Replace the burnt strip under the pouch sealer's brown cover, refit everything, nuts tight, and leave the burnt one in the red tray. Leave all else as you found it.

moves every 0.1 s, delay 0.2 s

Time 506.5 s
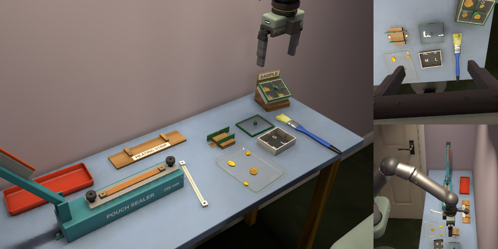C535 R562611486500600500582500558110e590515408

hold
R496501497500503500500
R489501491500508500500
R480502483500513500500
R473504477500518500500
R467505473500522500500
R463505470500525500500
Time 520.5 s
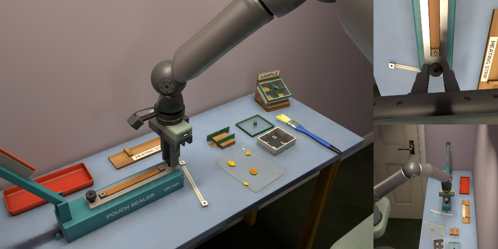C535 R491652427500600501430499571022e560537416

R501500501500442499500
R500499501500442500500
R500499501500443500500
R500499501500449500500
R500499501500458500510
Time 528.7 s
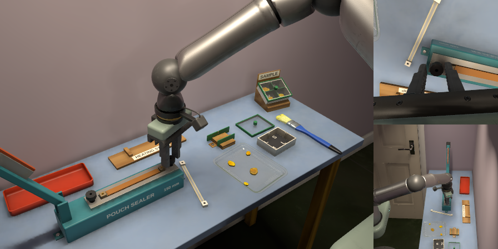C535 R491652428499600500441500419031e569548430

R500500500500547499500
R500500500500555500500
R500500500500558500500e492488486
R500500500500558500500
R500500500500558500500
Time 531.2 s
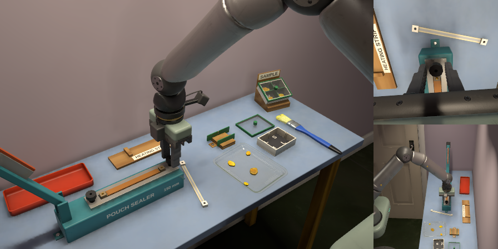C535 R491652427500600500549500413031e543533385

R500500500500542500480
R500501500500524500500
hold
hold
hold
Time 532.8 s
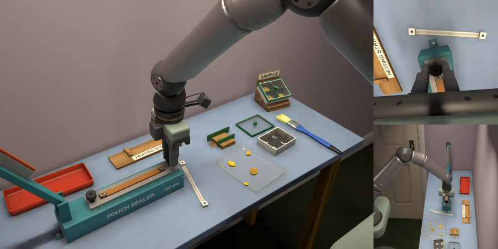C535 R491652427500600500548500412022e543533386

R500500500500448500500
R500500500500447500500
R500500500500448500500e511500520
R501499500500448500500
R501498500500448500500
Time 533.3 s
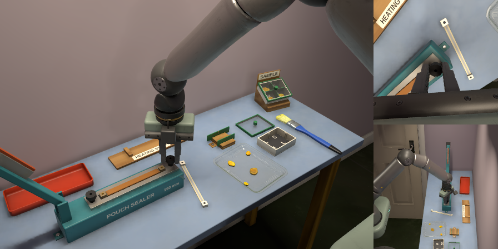C535 R491652427500600500600500493022e548532394

R501497500500449499500
R501497500500454499500
R501497500500462500500
R501497500500478500500
hold
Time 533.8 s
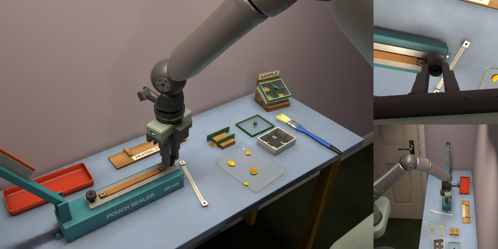C535 R491652427500600500557500582022e554533404

hold
R501499500500484499500
R501500500500467499500
R501500500500457500500
R501500500500451500500
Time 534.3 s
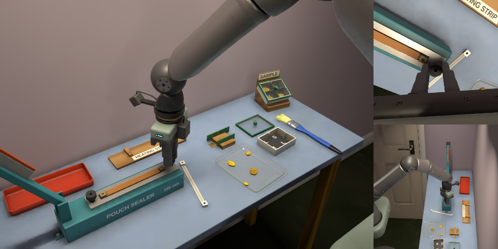C535 R491652427500600500530500595022e555533406

R501500500500448500500
R501500501500448500500
R501500501500448500500
R501500501500448500500
R501500501500448500500
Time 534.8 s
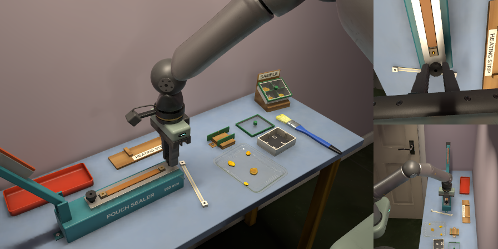C535 R491652427500600500440500580022e560536414

R500500501500448500500e510511518
R500499501500448500500
R500499500500447500500
R500499500500447500500
R501499500500449500500
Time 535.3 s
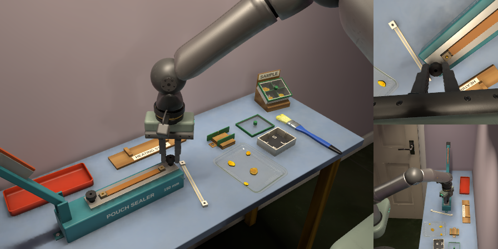C535 R491651427500600500400500493022e565542423

R500499500500454500500
R500500500500462500500
R500501500499478500500
hold
R500500500500499500500
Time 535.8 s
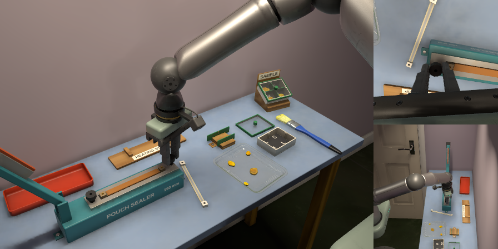C535 R491651427500600500439500421022e569547429

hold
R500498500
R500491500
R502484500500503500500
R511484499500517500500e512484496
R521488499500532500500e516478493
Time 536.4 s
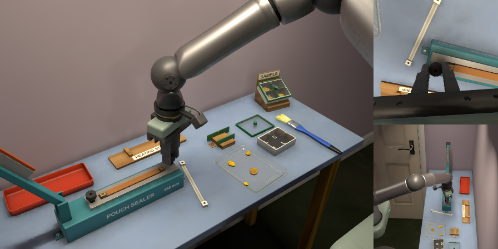C535 R491650427500600500441500419022e569546430

R528493498500540500500e516474489
R530497498500544500500e514474486
R530500498500546499500
R530502498500546499500
R530510498500545500500
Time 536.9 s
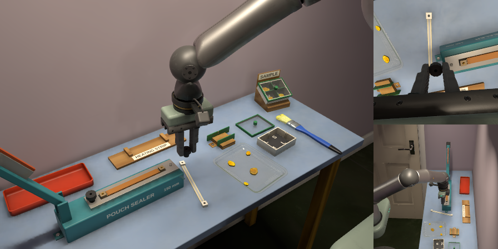C535 R502644426499600500406500466022e577534425

R528519498500542500500
R519531499500529500500
R509539500500514500500
R503537500500505500500
R501529500
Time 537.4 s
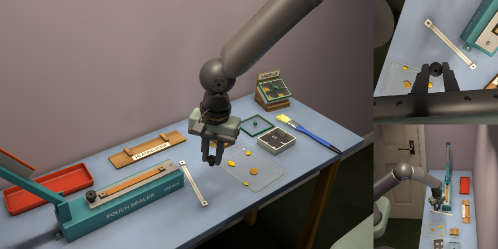C535 R517652425500600500409500541022e578527418

R500520500
R500514500
R500507500500500500500
hold
hold
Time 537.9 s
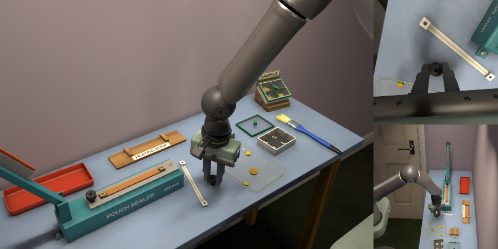C535 R518667425500600500410500545022e570535421

R500501500500500500518
hold
hold
hold
hold
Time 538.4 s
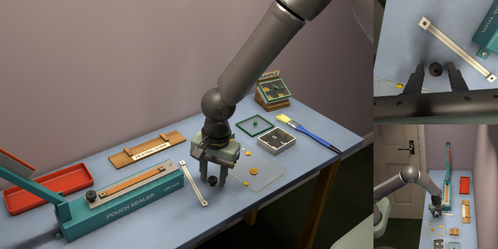C535 R517668425500600500411500545040e570535421

hold
R500491500
R500481500
R499469499500501500500
R497461499500504500500
R490460496500518500500
R482466493500533500500
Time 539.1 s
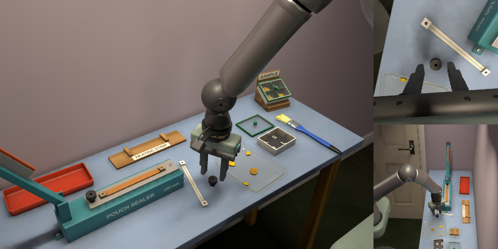C535 R517660425500600500411500545040e574531419

R476478491500542500500
R474490490499545501500
R473497489499546501500
R474499490500547501500e478503484
R474500490500547501500
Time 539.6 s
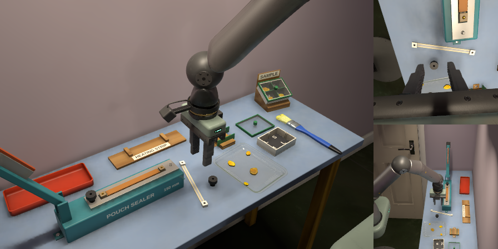C535 R509645422500600500446499584040e571523409

R474500490499546501500
R474500489499546501500
R474500490499547501500
R474500490499547501500
R474500490499546501500
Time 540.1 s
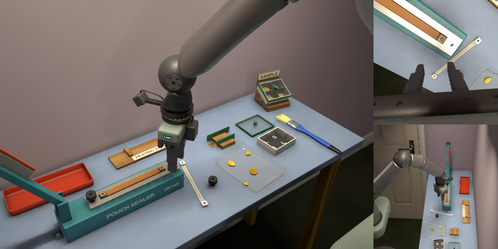C535 R493645416498600500539501592040e559525399

R474501489499546501500
R474501489499547501500
R474500490499547501500
R474500490498546501500
R474500490498546502500
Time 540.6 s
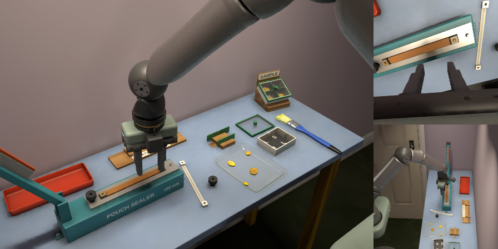C535 R480645411497600501594503535040e547529388

R475500490499547502500
R474500489498547501500e484514482
R474500489498546501500e484516484
R474500491498546502500
R474500490498546502500
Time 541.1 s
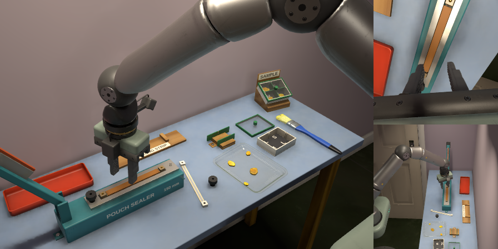C535 R464645405495600501581504441040e537536377

R476500491498543501500
R479501491498538501500
R485504494498528501500
R490506497499518501500
R495504498500509501500
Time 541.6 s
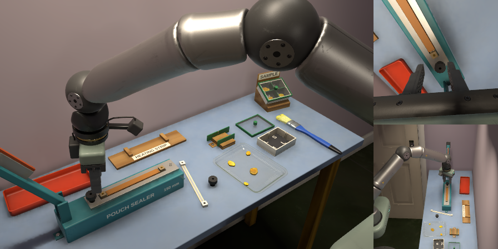C535 R450645400494600501512502401040e529546368

hold
hold
R500500501
hold
hold
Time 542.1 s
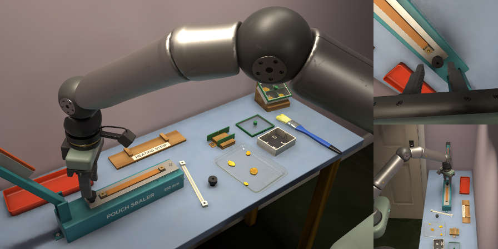C535 R447646399493600502495501400040e527549367

R500507498
R501513496500500501500
R500516497
R500513499
R500508500
hold
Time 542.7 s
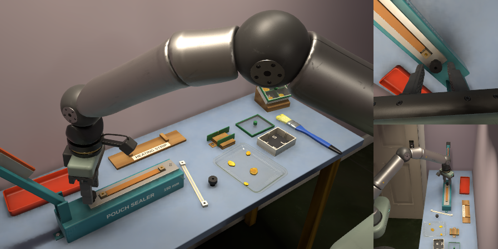C535 R448650398492600502495501400040e527551366

R500500500
R500500500500500500471
hold
hold
R500500500
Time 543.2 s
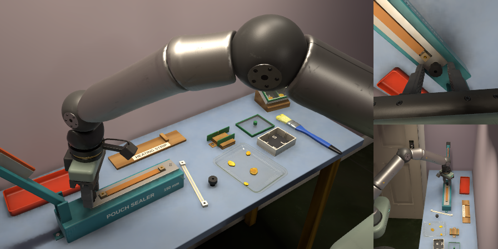C535 R448653398492600502495501400031e526552367

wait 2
R500500500501482500500
R500500500503464499500
R500500500504452499500
R500500500506445500500
R500500500506442500500
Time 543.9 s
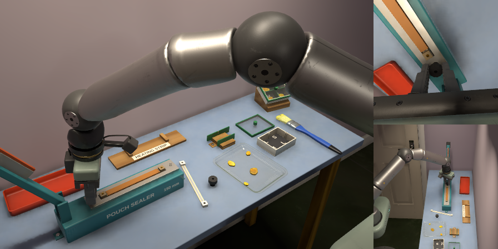C535 R448653398492600501521502402022e527551369

R500500500506441500500
R500500500505441501500
R500500499505442501500
R500500499505442501500
R500500499504442500500
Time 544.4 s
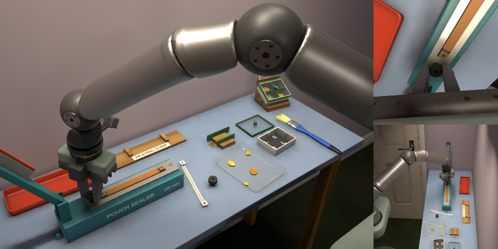C535 R448653398494600501596506474022e528551377

R501500499504441500500
R501500499504442499500
R501500499505442499500e504503518
R501500500505442499500
R501500500505442499500
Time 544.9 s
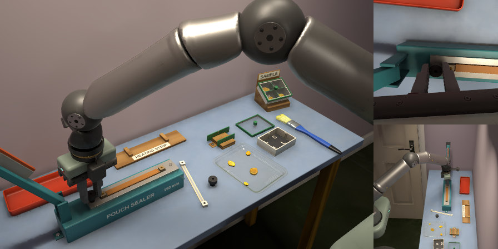C535 R447653398492600502574505567022e530551385

R501501500505442498500
R501501500506441498500
R501501500506442499500
R501501500506442500500
R501501501507442501500
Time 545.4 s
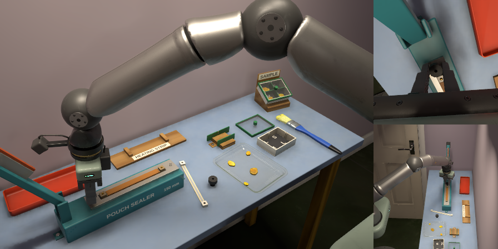C535 R447653398492600500473498596022e533554395

R501501501507442501500
R501501501506442501500
R500501500506441501500
R500501500505442500500
R500501500505442500500
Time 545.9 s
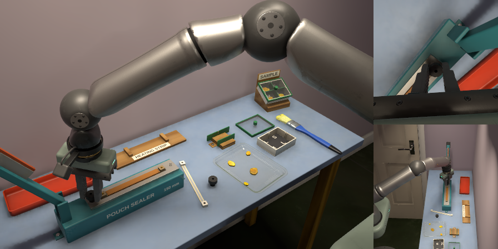C535 R448653397493600501400493507022e534558401

R500501501504443500500e504509513
R500500501504448500500
R500500500503457500510
R500500500503476499509
R500501500502492499500
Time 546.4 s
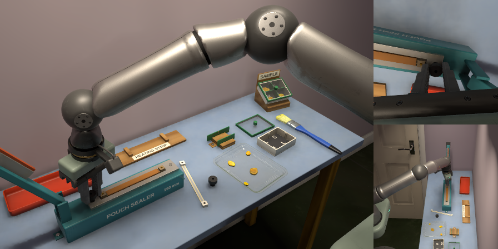C535 R448653398492600501446497416022e536562407

R500501500500499500500
R500500501500503501500
R500500500499518501500
R500500499497535500500
R500500500496548500500
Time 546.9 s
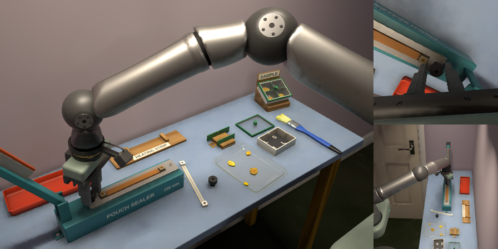C535 R448653398492600502464499407031e536562408

R500500499496555501500e498493492
R500500499496558501500
R500500500495558501500
R500500499495558501500
R501500500496558501500
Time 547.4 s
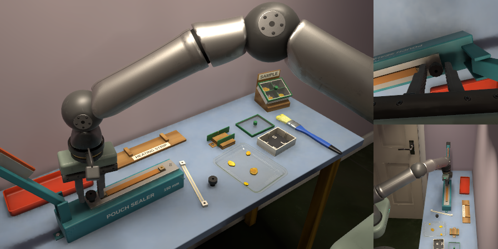C535 R448653398492600502405493470031e535559403

R500500500496558501500
R500499500496558501500
R500500500495558501500
R500500500495558501500
R500500500496558501500
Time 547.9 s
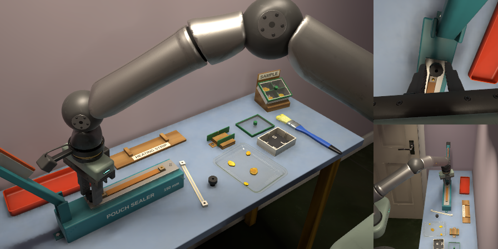C535 R448653398492600502431493572031e533554396

R500500500496558501500
R500500500495558501500e497498489
R500500500495558501500
R500500500495558501500
R500499500496558501500
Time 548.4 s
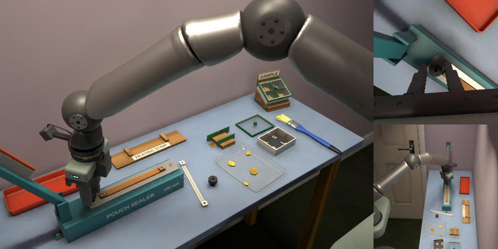C535 R448653398492600502534501594031e531551388

R500500500496557500500
R500500500495558501500
R500500500495558501500
R500500500496558501500
R500501500496557501500
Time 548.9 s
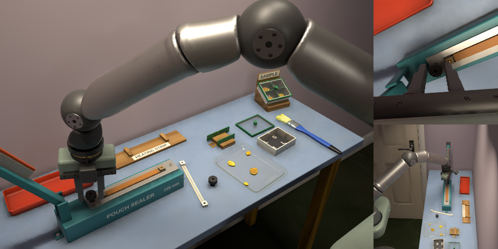C535 R448653398492600502599507511031e529550380

R500500500496558501500
R500500500496558501500
R500500499496557501500
R500500500496551501500
R500500500497542501480
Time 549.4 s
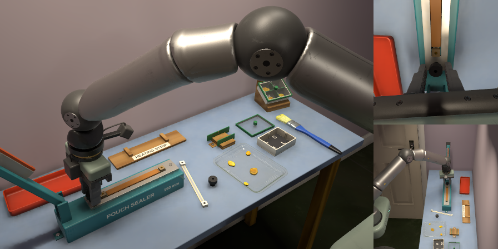C535 R448653398492600502554506416031e527551371

R500500500498524500500
R500500500499508500500
hold
hold
hold
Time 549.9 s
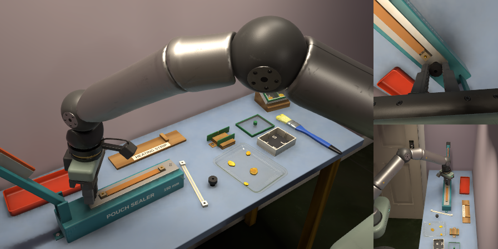C535 R448653398492600502495502400022e526552366

R500500500501482500500
R500500500503463500500e503496514
R500500500504452499500
R500500500506445499500
R500500500506442500500
R500500500506442500500
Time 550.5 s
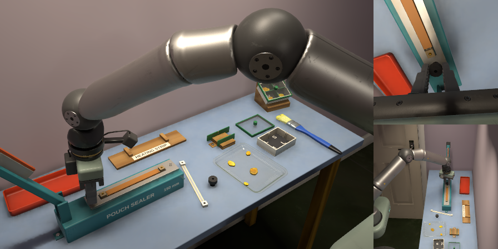C535 R448653398492600500541503409022e527551372

R500500500506442501500
R500500500506442501500
R500500500506442501500
R500500500505442501500
R500500500504442501500
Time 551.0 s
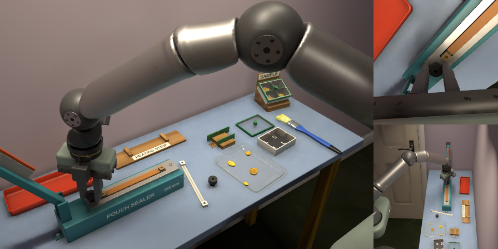C535 R448653398494600500599506485022e529551379

R500500500504442500500
R501500500505441500500
R501500500505442499500
R501500500505442498500
R501500500505442498500
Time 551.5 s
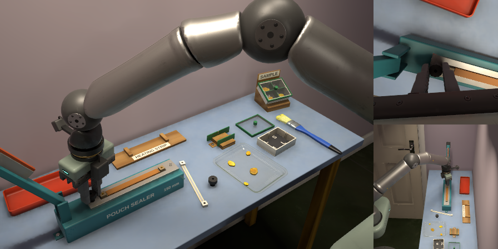C535 R447653398492600502547503588022e531551387

R501500500506442499500
R501500500506442499500
R500500500507442499500e503507513
R500500500507442500500
R500500500506442501500
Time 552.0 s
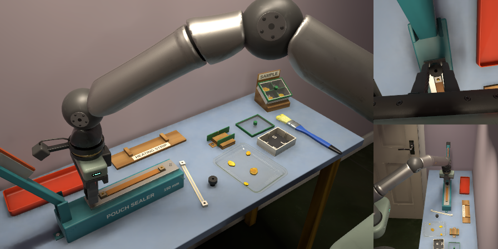C535 R447653398492600500442496582022e533554396

R500500500506442501500
R500500500506442501500
R500500500505442501500
R500500500505442501500
R500500500504443500500
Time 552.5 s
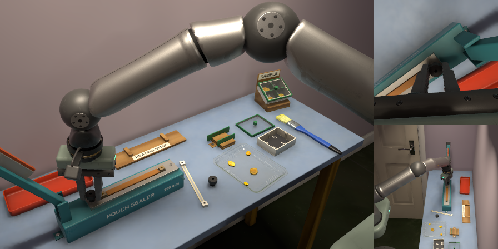C535 R448653398493600501401494484022e535559402

R500500500504449499500
R500500500503458499510
R500500500502476500509
R500500500501492500500
R500500500
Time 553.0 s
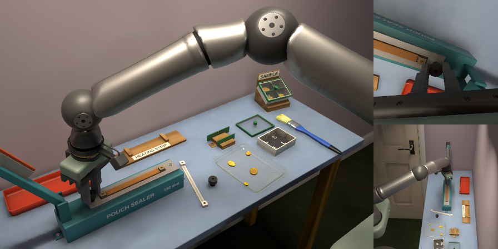C535 R447653398492600502453498412023e536562407

R500501500500503500500
R501501500499518500500
R500500500497535500500e500497497
R500499500496548501500
R500500500496555501500
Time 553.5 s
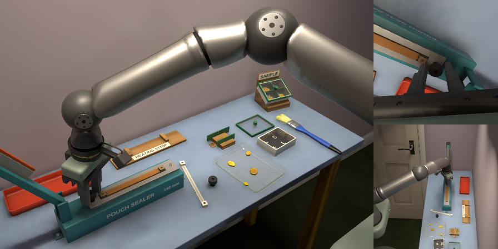C535 R448653398492600502456498410031e536562407

R500500499496558501500
R500500500496558501500
R500499500496558501500
R500500500495558501500
R500500501495558501500
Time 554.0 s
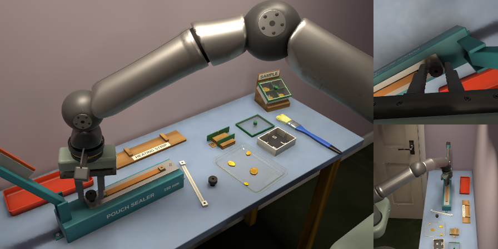C535 R448653398492600502401492491031e535557402

R500500500496558500500e497496489
R500500500496558501500
R500500500496558501500
R500499500495558501500
R500500499495558501500
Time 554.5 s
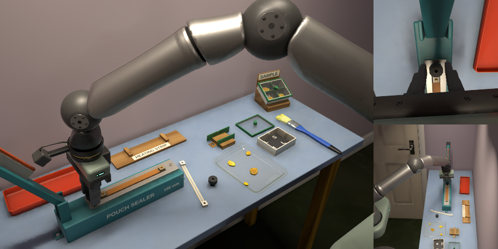C535 R448653398492600502449494586031e533554395

R500500500496558501500
R500500500496558501500
R500500500495558501500
R500500501495558501500
R500500500496558501500
